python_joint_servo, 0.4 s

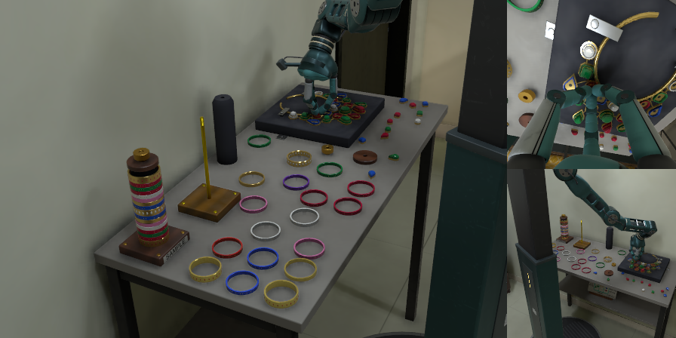R joints 25 36 41 31 -102 51, 496 -135 56, 2 -1 -100, 23 -97 1, 1, tips 0 -8 152, 8 5 153, -7 4 153. Torso joints 778. Base. Camera -603 914 739, 69 -53 -49, -62 -78 -5
arm.servo_j([0.441, 0.633, 0.714, 0.541, -1.782, 0.889])
arm.gripper.move(0.001)
arm.move_thumb(0.000, -0.008, 0.152)
arm.move_index(0.008, 0.005, 0.153)
arm.move_middle(-0.007, 0.004, 0.153)
torso.move(0.778)
base.move(0.000, 0.000, 0.000)

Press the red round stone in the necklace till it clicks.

arm.servo_j([0.439, 0.672, 0.566, 0.530, -1.699, 0.843])
arm.gripper.move(0.000)
arm.move_thumb(0.000, -0.004, 0.149)
arm.move_index(0.001, 0.001, 0.148)
arm.move_middle(0.000, -0.001, 0.148)
torso.move(0.776)
